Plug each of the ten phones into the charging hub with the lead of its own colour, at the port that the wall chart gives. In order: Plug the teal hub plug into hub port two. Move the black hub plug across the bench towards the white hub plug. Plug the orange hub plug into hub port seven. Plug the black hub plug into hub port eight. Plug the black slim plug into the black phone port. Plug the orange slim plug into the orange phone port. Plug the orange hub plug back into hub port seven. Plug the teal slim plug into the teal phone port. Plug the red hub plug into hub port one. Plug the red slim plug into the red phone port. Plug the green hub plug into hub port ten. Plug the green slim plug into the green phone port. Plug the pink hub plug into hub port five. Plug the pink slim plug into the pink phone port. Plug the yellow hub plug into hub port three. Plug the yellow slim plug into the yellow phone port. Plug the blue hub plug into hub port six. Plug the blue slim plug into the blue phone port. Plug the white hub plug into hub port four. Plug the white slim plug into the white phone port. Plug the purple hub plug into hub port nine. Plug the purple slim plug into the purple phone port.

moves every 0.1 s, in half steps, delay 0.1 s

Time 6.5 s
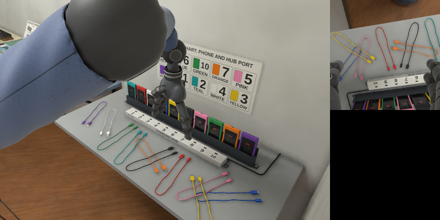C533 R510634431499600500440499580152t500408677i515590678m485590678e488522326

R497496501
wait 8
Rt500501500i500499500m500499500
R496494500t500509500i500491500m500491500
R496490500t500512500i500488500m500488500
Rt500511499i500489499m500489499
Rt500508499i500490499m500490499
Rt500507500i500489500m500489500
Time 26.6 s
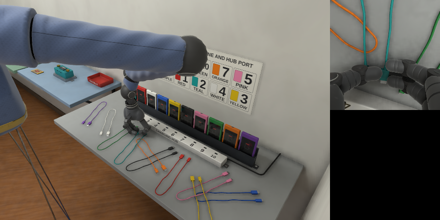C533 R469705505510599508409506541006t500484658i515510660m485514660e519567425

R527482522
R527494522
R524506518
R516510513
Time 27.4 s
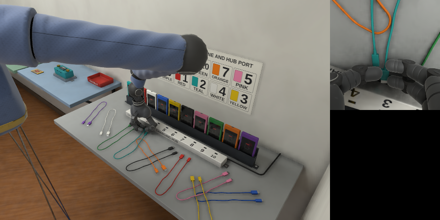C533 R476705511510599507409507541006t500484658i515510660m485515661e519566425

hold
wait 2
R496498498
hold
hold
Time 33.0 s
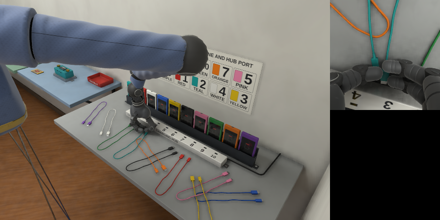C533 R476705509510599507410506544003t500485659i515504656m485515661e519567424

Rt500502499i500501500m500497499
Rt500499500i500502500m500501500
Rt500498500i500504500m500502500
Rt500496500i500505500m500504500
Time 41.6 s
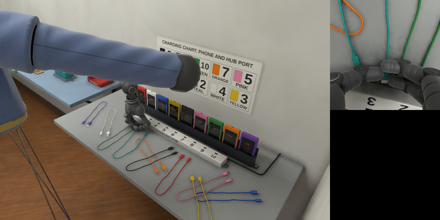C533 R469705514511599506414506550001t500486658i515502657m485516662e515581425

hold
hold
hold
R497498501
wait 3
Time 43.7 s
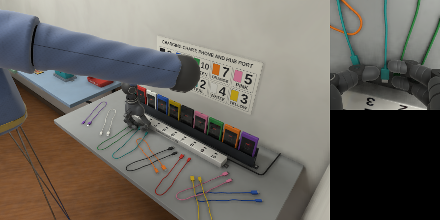C533 R468705515511599507414506550018t500479659i515516658m485524660e515581425

Rm500498500
Ri500502501m500496500
Ri500502501m500496500
Ri500503501m500496500
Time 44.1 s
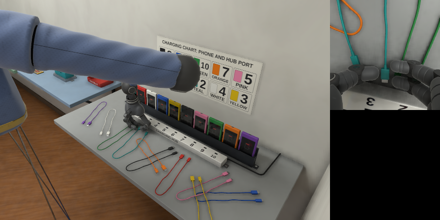C533 R468705515511599506414506550019t500479659i515518659m485523660e515581425

Ri500503501
Ri500502502
R497496501
R498488499
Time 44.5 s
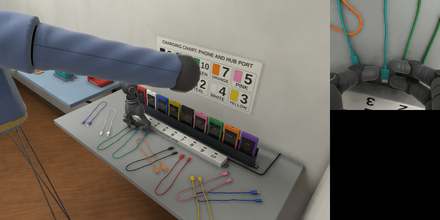C533 R468705515511599506414506550019t500479659i515520660m485520660e515581425

R499484497501500498500
R499488497i500499499
hold
hold
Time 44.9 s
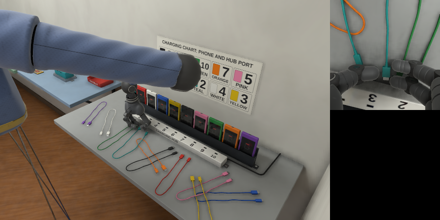C533 R469703514512599507414506550019t500479659i515520660m485519660e516580425

hold
R496502500498498499500
R496506500497496501500
R495510502
R496508503500498500500
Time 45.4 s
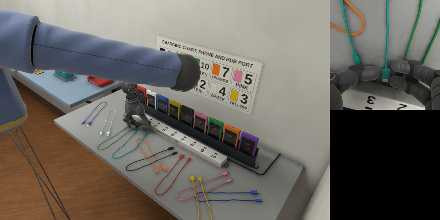C533 R468704514511599506413507549019t500479659i515520660m485519660e515581426

R497506501500498500500
R497498501500500500500
R498496499
hold
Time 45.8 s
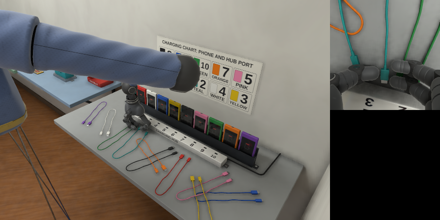C533 R468705514511599506413506548018t500479659i515520660m485519660e515582426

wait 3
Rt500501500i500499500
R495498497t500505500i500495500m500495500
R494500494
Rt500504500i500495500
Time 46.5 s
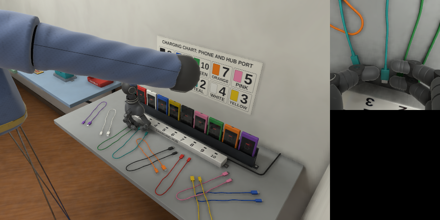C533 R468705514511599506413507548016t500480659i515519660m485519660e515582425

Rt500504500i500495500m500495500
Ri500495500m500495500
Rt500498500i500495500m500501500
Ri500495500m500501499
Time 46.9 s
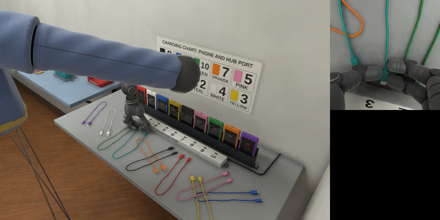C533 R468705514511599506413506548007t500484660i515512660m485514661e515582425

Rt500501499i500499500m500499499
Rt500505498i500499499m500496499
Rt500509496i500497497m500493497
Rt500502499i500499499m500499499
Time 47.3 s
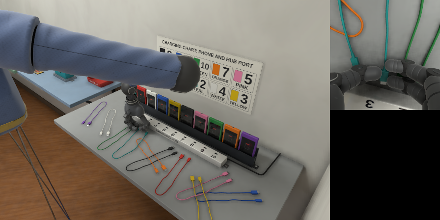C533 R468705514511599506413507548006t500483659i515509660m485514660e515582425

Rt500505497i500497499m500496497
Rt500507495i500495498m500493496
Rt500509495m500491496
Rt500506497i500497499m500493497
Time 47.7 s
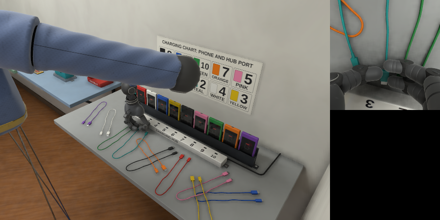C533 R468705514511599506413507548004t500484658i515506658m485515660e515582425

R497498501499498502500t500502499i500502501m500497499
Rt500498500i500504501m500500499
R498500499499500502500t500497500i500506501m500502499
Rt500496500i500506501m500504500
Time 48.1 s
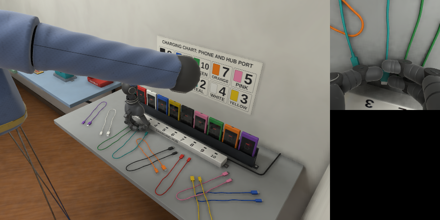C533 R468705514510599506412506548003t500485658i515505658m485516660e515582425

Rt500495500i500506500m500506500
Ri500510501m500506501
Ri500509501m500506501
R497498501t500507500i500497502m500498501
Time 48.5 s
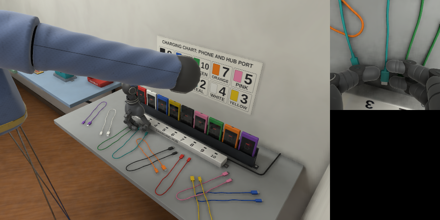C533 R468705514509599506412505548014t500479658i515512658m485519659e515582425

Ri500497502m500496501
Ri500496501
Rt500504500i500495500m500495500
Rt500498500i500495500m500500501
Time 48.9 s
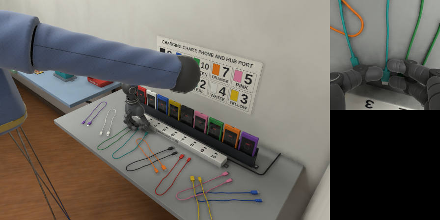C533 R468705514509599506412505548007t500485658i515513660m485517660e515582425

Ri500495500
Rt500503498i500498499m500497499
Rt500507496i500497497m500494497
Rt500510495i500495496m500492496
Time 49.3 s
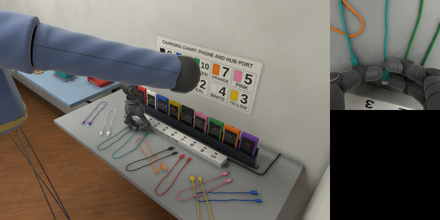C533 R468705514509599506412505548006t500484659i515508660m485516660e515582425

Rt500510495i500494496
hold
hold
Rm500491496
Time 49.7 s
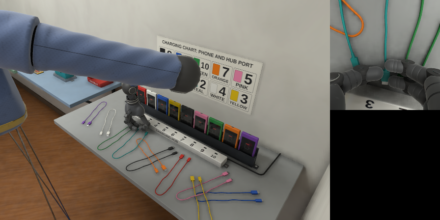C533 R468705514509599506412505548005t500485659i515509660m485517660e515582425

hold
hold
hold
hold
hold
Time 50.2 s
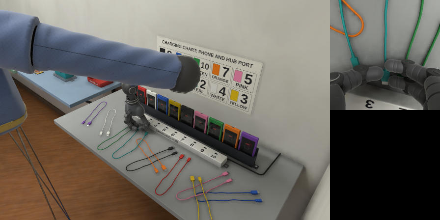C533 R468705514509599506412505548004t500486659i515509660m485517660e515582425

R497496501t500511494i500493496m500490496
Ri500492495m500490495
R497494501m500489495
R496492500
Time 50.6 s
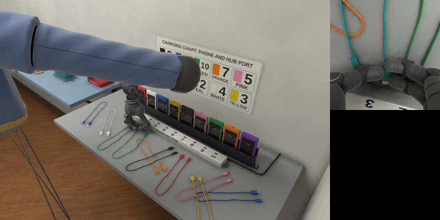C533 R468705514509599506412505548004t500486659i515508660m485517661e515582425

hold
Rt500510494i500498500m500486493
hold
hold
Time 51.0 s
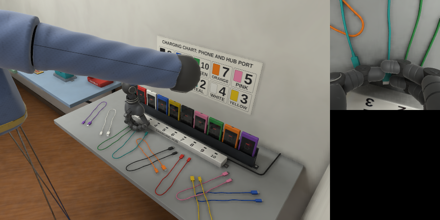C533 R468704514509599506412506548000t500489658i515502656m485519663e516581425

Rt500504497i500499499m500492496
Rt500499500i500500499m500500499
Rt500498500i500502499m500501499
Rt500497500i500503500m500503500
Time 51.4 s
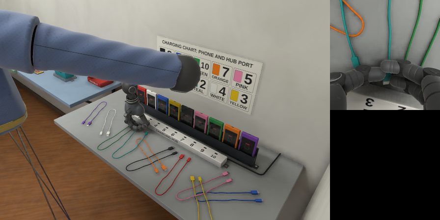C533 R468704514509599506412506548000t500489657i515502656m485519663e516581425

Rt500495500i500506501m500505500
Rt500492501i500513503m500504499
Ri500513503m500501498
Ri500510503m500499498
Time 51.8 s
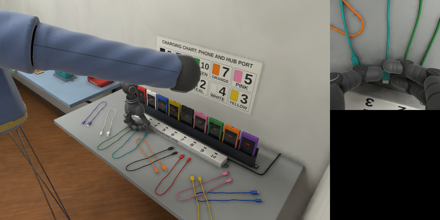C533 R468704514509599506412506548009t500484658i515508657m485523662e516581425

Ri500506502m500497499
hold
hold
hold
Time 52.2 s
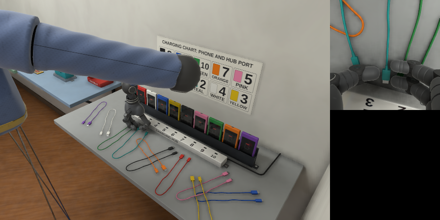C533 R468704514509599506412506548018t500479658i515519660m485521660e516581425

R499474502
R500450504e510452510
R504430514e513426521
R509426521e511428522
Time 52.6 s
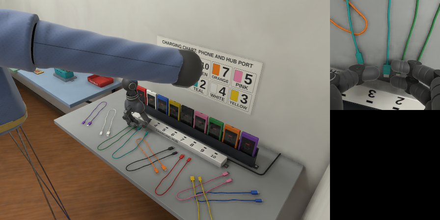C533 R468698514509599506412506548018t500479658i515519660m485520660e517577426

R509438521e507438520
R506456517e504442523
R503476511e502458517
hold
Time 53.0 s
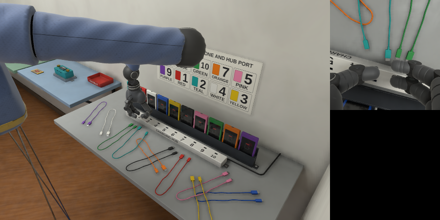C533 R470687518510599506412506548018t500479658i515519660m485520660e518563430

hold
hold
R496492498t500493500i500507500m500506499
R495488497500502500500t500485501i500515500m500514499
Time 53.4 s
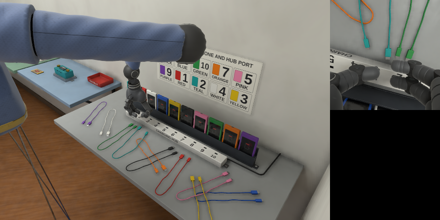C533 R470687518509599506412506548018t500479658i515519660m485520660e518560432

R490488490503506506500t500482507i500522512m500522512
R486496481506510515500t500480517i500518517m500518517
R485500473507514520500i500511514
R487500474507516524500t500493510i500507508m500506508
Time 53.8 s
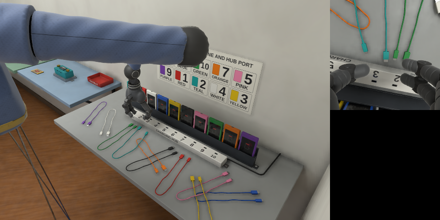C533 R469686516503600508415499552062t500457670i515542673m485543673e520561426

R487498474507518524500i500503503m500503503
R488500477505516523500
R487514482505512519500t500499499
R491530488504508514500t500498500
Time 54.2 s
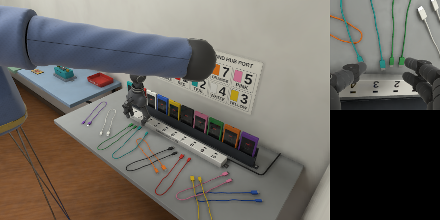C533 R466686511488599512423483562070t500454677i515546678m485546678e523565411

R495534493502504508500
R495530497
R498522499
R497514501
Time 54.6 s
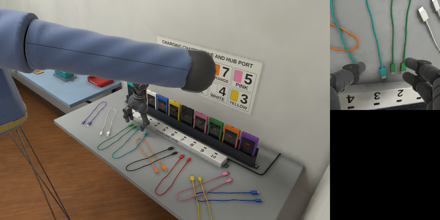C533 R465693510483598514426478563072t500452677i515546678m485546678e523571406

hold
hold
hold
R496504498e499500502
R496512498e498502504
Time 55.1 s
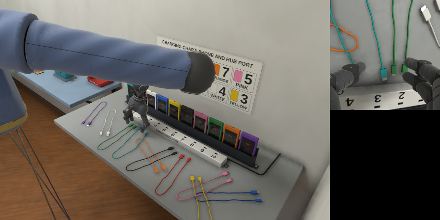C533 R465694510483598514426478563072t500452677i515546678m485546678e522572406

R497518501
R498520499
R503516495
R509508491
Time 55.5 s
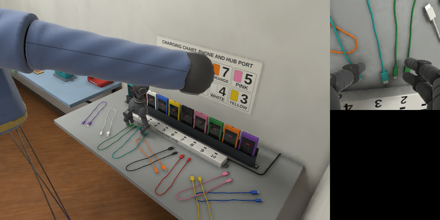C533 R465698509483598514426478563072t500452677i515546678m485546678e522573407

R518502487
R526502482t500499500
R536500476
R540498474t500497500
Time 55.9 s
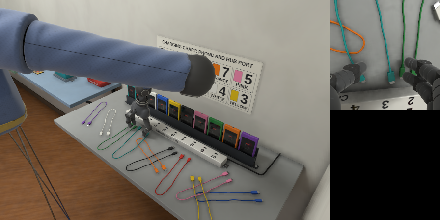C533 R469699507484598514426478563070t500454676i515546678m485546678e522573403

R529482480
R516464488t500496501
R505454496t500499500e507472492
R500458500
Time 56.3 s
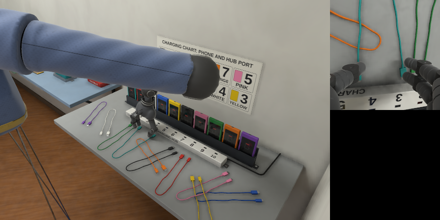C533 R476696503483598514426478563072t500451676i515546678m485546678e523571397

R497474501498502499500t500501500
Rt500501500
hold
hold
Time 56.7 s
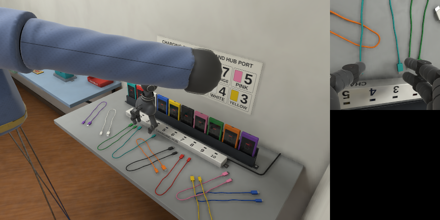C533 R476691503484598514426479564072t500452677i515546678m485546678e524567397

R497490501
R491484504
R475488516
R459498528
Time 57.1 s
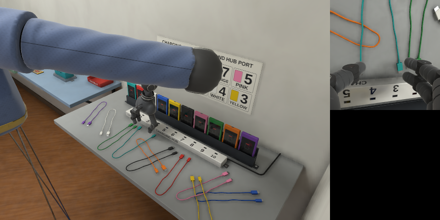C533 R476690503484598514426479564072t500452677i515546678m485546678e524566397

R448496535
R444490540
R443486542e493502551
R446486541e493500551
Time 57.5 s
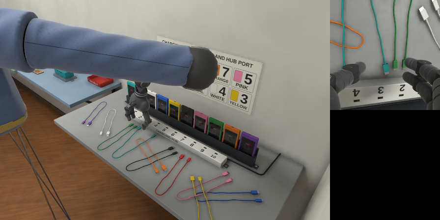C533 R466689510484598514426479564072t500452677i515546678m485546678e523568406

R449494538502498501500e489506549
R452510533
R468524521
R483530511
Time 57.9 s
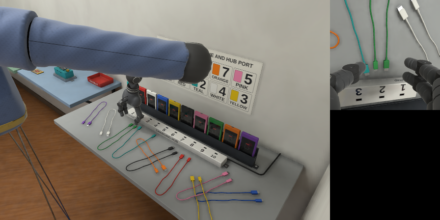C533 R456688518483598514426478563072t500452677i515546678m485546678e521570417

R494524503500500500500
R495516502
hold
hold
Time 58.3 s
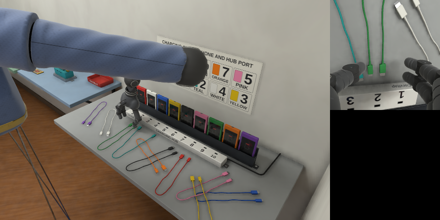C533 R454694519483598514426478563072t500452677i515546678m485546678e519574419

hold
hold
R498504499
R498512499
R498516499
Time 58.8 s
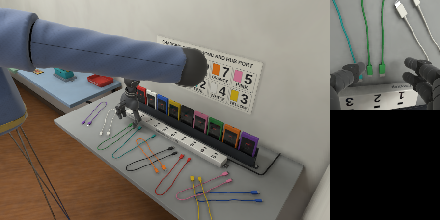C533 R454695519483598514426478563072t500452677i515546678m485546678e519574419

R497516501
R499516497
R501516494
R506508489
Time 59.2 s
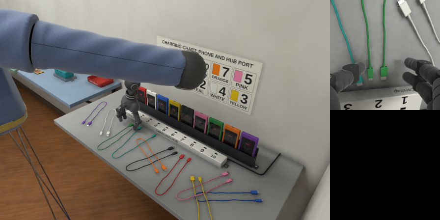C533 R454699519483598514426478563072t500452677i515546678m485546678e518576419

R510502485
R518502476
R526500469t500496501e511492460
R529500464e513486457
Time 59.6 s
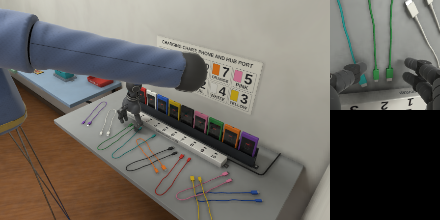C533 R457699516484598514426478563069t500455676i515546678m485546678e519577416

R528496465t500495501e511490456
R518480476t500495501e509486466
R506464489t500495500
R498456499t500499500
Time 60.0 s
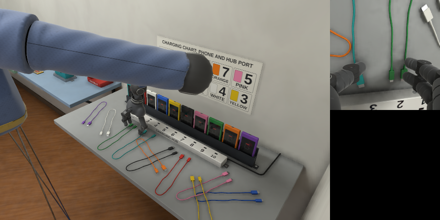C533 R462698510483598514426478563073t500451677i515546678m485546678e521574408

R496462500t500502500
R496476500
hold
hold
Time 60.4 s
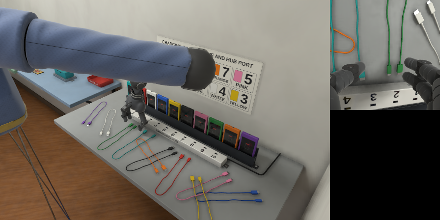C533 R463691510483598514426478563073t500451677i515546678m485546678e523570407

hold
R499490502500504500500t500506491i500492487m500492487
R499482502502510501500t500511486i500488482m500488482
R507482504504524500500t500511483i500489484m500489484
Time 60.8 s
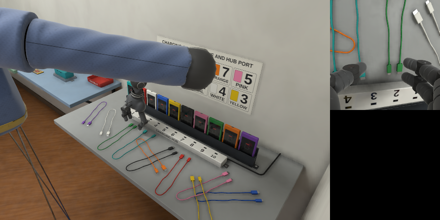C533 R463690510483598515427478565062t500456673i515540672m485540672e523570407

R516486504506534497500t500510488i500490492m500490492
R534490505501522482500t500506494i500490498m500490498
R544488506492500468500i500488500m500488500e499474547
R543486510485480464500t500503500i500495500m500495500e496458578
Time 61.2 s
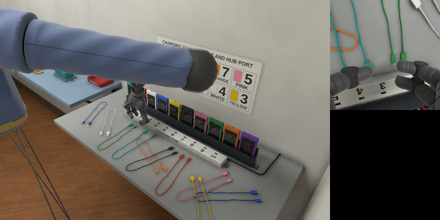C533 R468688511493598518437482575036t500468658i515527660m485527660e523569404

R539488508482470467500t500505501i500495500m500495500e494460577
R533496502481468476500t500507501i500497500m500496500e492470564
R529502498484472484500t500505500
R518508496489484491500t500504500i500498500m500498500
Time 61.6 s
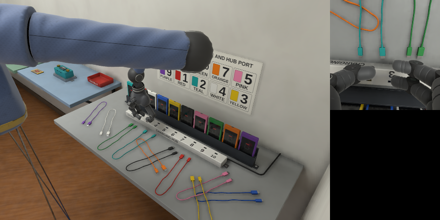C533 R477687512510599508422503562025t500474659i515521660m485521660e522562419

R505512498496494495500t500504500
R498508499t500500499m500499499
Rt500503498i500496499m500497499
Rt500501499i500499499m500499499
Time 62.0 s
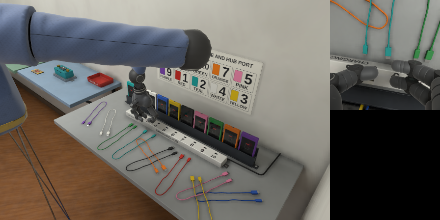C533 R479689511512599505419507558020t500477658i515520660m485519660e521562422

Rt500505499i500497499m500497499
Rt500501501i500502501m500502501
R494506494500498500500i500502501m500502501
R488518489
